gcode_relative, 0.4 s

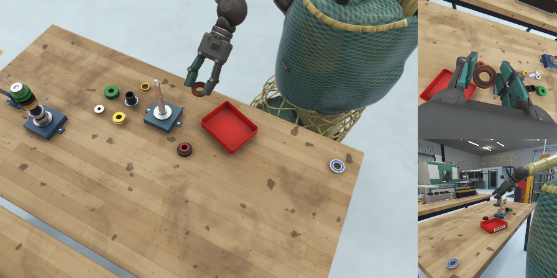R 590 85 233, 63 44 -64, 57 -82 0, 48. Camera 805 639 966, -20 -44 -87, -92 40 1

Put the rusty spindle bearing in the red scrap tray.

G91 G1 X-52.9 Y37.9 Z-69.0 A-0.5 B-0.2 C-9.6 S38.8
